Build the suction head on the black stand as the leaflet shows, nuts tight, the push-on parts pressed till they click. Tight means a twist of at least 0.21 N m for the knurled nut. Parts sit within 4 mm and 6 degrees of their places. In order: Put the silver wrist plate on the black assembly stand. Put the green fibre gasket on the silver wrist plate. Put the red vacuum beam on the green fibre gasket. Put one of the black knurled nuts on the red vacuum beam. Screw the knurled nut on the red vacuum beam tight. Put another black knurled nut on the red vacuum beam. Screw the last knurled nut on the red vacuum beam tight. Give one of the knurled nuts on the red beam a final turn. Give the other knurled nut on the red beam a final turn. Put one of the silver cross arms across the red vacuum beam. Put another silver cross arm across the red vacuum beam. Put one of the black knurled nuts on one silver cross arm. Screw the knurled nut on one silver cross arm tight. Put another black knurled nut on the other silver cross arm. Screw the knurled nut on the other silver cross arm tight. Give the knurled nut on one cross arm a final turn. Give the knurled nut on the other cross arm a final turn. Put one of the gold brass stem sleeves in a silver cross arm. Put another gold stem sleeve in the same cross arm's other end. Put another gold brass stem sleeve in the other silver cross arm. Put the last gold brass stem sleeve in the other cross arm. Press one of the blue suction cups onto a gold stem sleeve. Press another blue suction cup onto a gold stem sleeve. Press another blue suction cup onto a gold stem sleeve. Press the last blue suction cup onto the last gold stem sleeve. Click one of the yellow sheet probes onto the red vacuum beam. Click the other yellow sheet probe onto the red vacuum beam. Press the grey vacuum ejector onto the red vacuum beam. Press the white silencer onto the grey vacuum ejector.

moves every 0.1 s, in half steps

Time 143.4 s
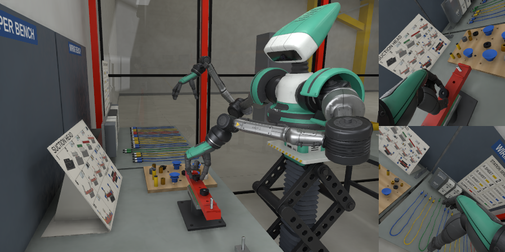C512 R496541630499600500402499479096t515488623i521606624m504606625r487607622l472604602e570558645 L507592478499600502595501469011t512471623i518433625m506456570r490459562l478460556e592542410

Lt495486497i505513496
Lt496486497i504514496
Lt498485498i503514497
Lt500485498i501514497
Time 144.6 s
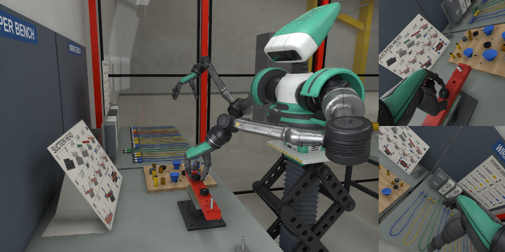C512 R496541630499600500402499479096t515488623i521606624m504606625r487607622l472604602e570558645 L507592477499600501595501469018t512475624i519429626m506456570r490459562l478460556e592542410

Lt508497499i493503499
Lt503490498i499511498
Lt501486497i501514497
Lt498489498i502512498
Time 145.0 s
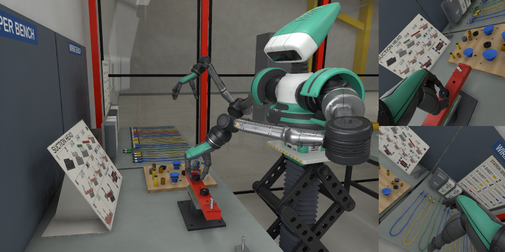C512 R496541630499600500402499479096t515488623i521606624m504606625r487607622l472604602e570558645 L507592477499600501595501469011t517471623i515433625m506456570r490459562l478460556e592542410

Lt497490498
Lt496489497i503511497
Lt496488497i505512497
Lt495487497i505513496
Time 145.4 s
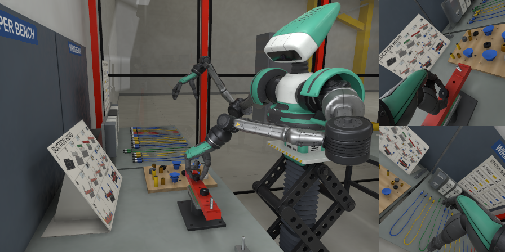C512 R496541630499600500402499479096t515488623i521606624m504606625r487607622l472604602e570558645 L507592478499600501595501469010t512470623i519434625m506456570r490459562l478460556e592542410

Lt496486498i505513497
Lt497485498i504514497
Lt498485498i502514497
Lt501485498i500514497
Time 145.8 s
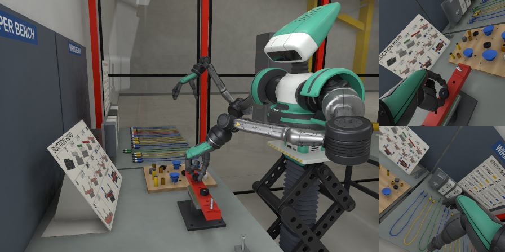C512 R496540630499600500402499479096t515488623i521606624m504606625r487607622l472604602e570558645 L507592478499600501595501469004t503466624i528438625m506456570r490459562l478460556e592542410

Lt496498500i503502500
Lt495502500i504499500
L500502500i504497500
Lt500506500i499495500
